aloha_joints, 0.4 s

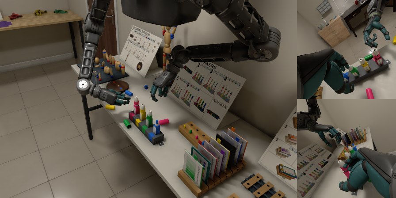R joints -4 39 -52 83 102 -76 -54, 77 -134 926, -89 17 -43, 18 98 2, 40, tips 15 19 124, 24 74 125, 6 75 125, -10 40 66. L joints -49 32 -65 120 -72 -66 84, 2 50 989, 0 0 -100, -100 8 0, 46, tips 14 -16 124, 24 -77 126, 7 -77 125, -10 -40 66. Torso joints 632. Base. Camera 683 706 1585, -57 -62 -54, -74 67 1
[-0.850, 0.563, -1.134, 2.097, -1.252, -1.152, 1.464, 0.48, 0.014, -0.016, 0.124, 0.024, -0.077, 0.126, 0.007, -0.077, 0.125, -0.010, -0.040, 0.066, -0.071, 0.680, -0.903, 1.443, 1.782, -1.325, -0.941, 0.42, 0.015, 0.019, 0.124, 0.024, 0.074, 0.125, 0.006, 0.075, 0.125, -0.010, 0.040, 0.066, 0.632, 0.000, 0.000, 0.000]

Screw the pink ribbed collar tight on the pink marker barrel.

[-0.795, 0.168, -1.150, 1.870, -1.317, -1.310, 1.524, 0.48, 0.015, -0.016, 0.124, 0.024, -0.077, 0.126, 0.007, -0.077, 0.125, -0.010, -0.040, 0.066, -0.472, 1.086, -0.783, 1.930, 1.639, -0.777, -1.116, 0.42, 0.015, 0.019, 0.124, 0.024, 0.075, 0.125, 0.006, 0.074, 0.125, -0.010, 0.041, 0.065, 0.632, 0.000, 0.000, 0.000]
